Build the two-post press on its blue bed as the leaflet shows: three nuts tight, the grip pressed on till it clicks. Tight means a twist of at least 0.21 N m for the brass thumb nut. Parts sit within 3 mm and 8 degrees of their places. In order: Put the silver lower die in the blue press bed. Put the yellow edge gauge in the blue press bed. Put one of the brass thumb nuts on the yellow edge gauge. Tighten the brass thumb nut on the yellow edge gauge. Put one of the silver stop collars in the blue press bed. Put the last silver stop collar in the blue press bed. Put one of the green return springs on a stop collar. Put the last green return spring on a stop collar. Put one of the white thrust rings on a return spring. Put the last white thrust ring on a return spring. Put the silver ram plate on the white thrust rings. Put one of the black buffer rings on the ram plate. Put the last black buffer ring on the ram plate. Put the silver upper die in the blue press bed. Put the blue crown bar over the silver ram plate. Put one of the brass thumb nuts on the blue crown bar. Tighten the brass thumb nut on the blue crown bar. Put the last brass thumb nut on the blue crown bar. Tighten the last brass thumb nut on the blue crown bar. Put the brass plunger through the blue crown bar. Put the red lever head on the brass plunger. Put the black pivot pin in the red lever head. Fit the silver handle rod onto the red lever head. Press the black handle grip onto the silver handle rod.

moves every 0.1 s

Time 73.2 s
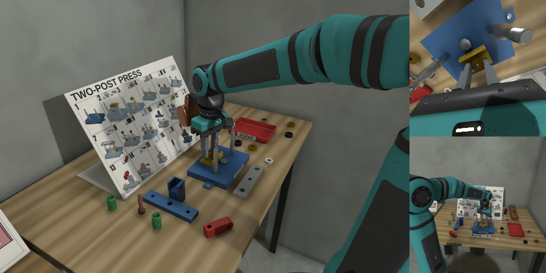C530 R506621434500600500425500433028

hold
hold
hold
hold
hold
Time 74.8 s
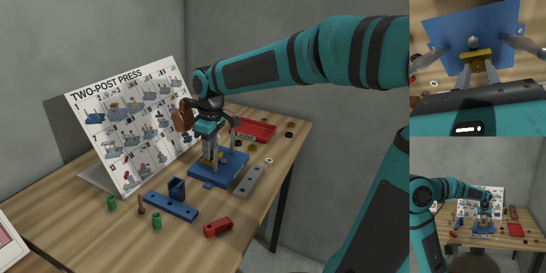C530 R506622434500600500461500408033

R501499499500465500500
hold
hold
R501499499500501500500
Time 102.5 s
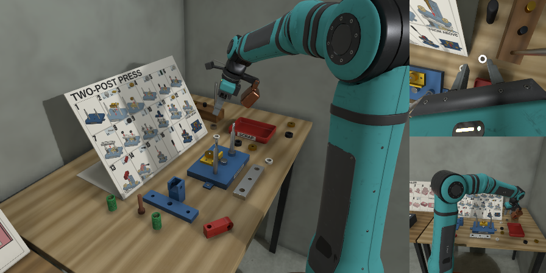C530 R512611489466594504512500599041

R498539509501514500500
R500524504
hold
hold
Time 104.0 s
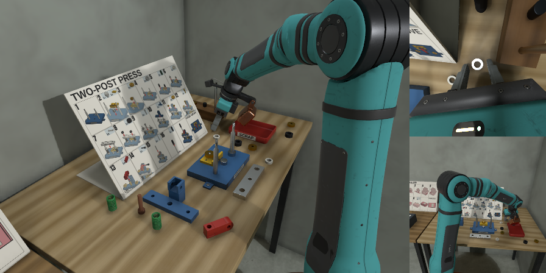C530 R511629492467594508524500597041

hold
R501499499500500500460
hold
hold
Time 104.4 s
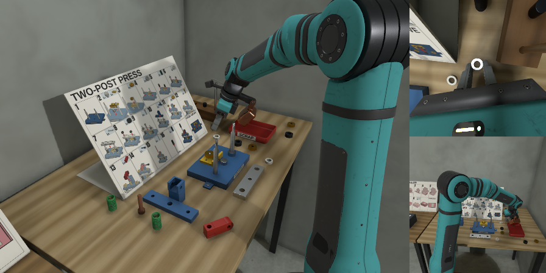C530 R511629491467594508524500597024

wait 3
R500490499
R500480499
R500467499
R501459499
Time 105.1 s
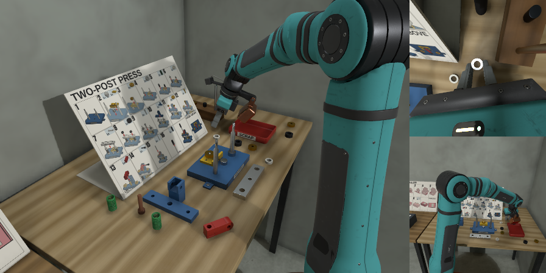C530 R511626492467594508524500597024

R501461499
R501469499
R500480499
hold
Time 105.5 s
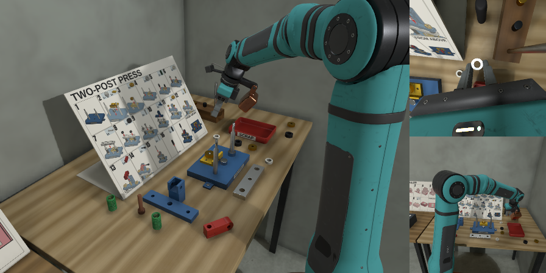C530 R511615491467594508524500597024

hold
hold
hold
R501493488
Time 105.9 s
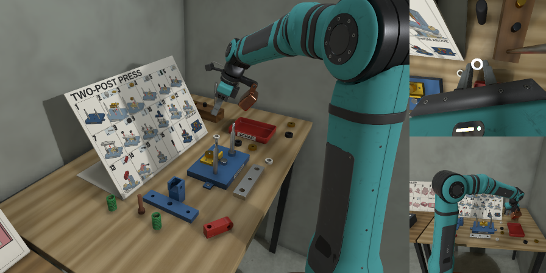C530 R511614491467594508524500597024

R501487476
R501479458
R501474444
R500472435
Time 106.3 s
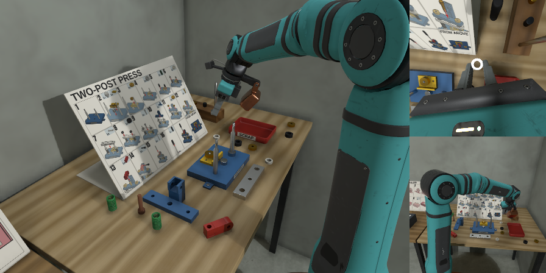C530 R511608479467594509524499597024

R500472430
R501473429499501500500
R501474429499502500500
R501476428499503500500
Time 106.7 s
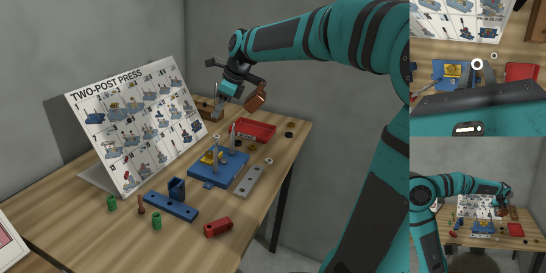C530 R511600457467594509526500597024

R501477428500504500500
R501478427500504500500
R501479427500504500500
R501483426499504500500
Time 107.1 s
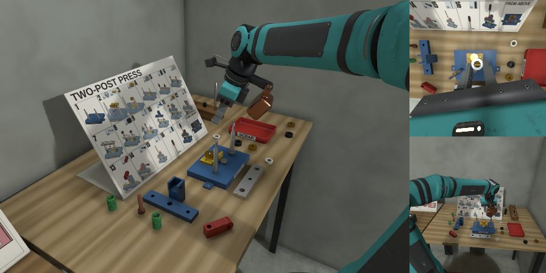C530 R511594437468594511530499596024

R501487429499504500500
R501497443
R501506460
R501509478
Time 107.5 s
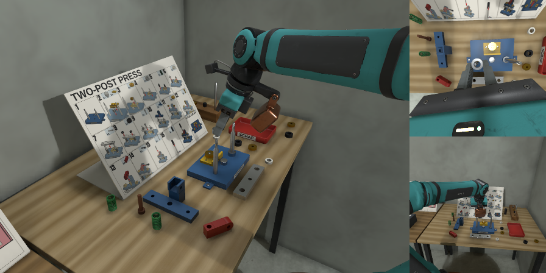C530 R511593417468594512533500594024

hold
R501502497500501501500
hold
hold
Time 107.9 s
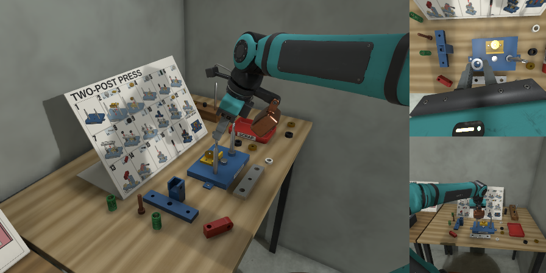C530 R511594416468594512534500594024

R501499500500500500500
hold
hold
hold
hold
hold
R501500500
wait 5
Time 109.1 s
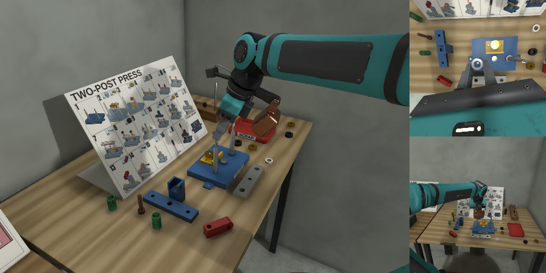C530 R511594416468594511534500594024

R500507500
R500515500
R500524500
R501527500
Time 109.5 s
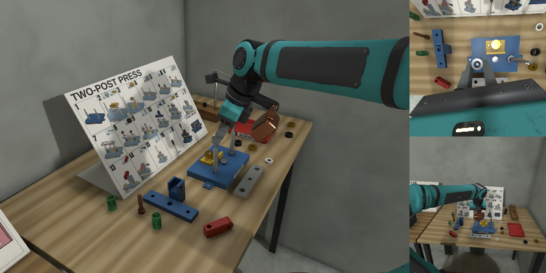C530 R510598416468594511534500594024

R501526500
R501524500
R501529500
R501536500
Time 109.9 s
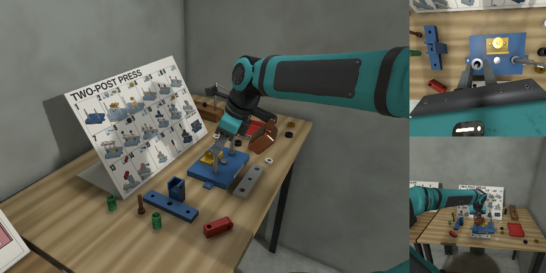C530 R510608416468594511533500594024

R501543500
R501544500
R501538499
R501529499
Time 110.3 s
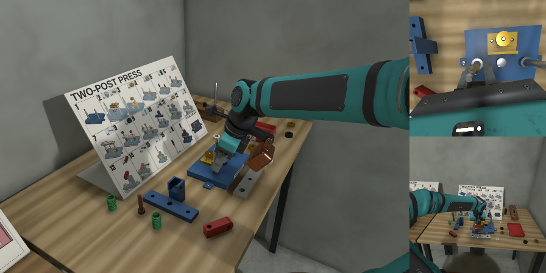C530 R510621416468594511534500594024

R501517499
hold
hold
R501499500
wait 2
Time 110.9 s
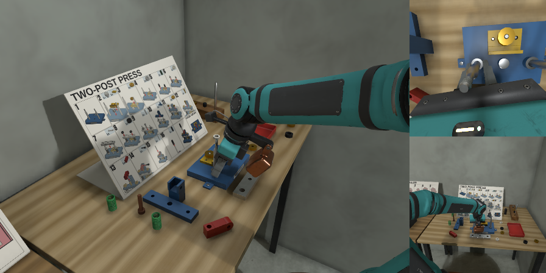C530 R511624416468594511534500594024

R501499500500500500515
R501499500500500500510
hold
hold
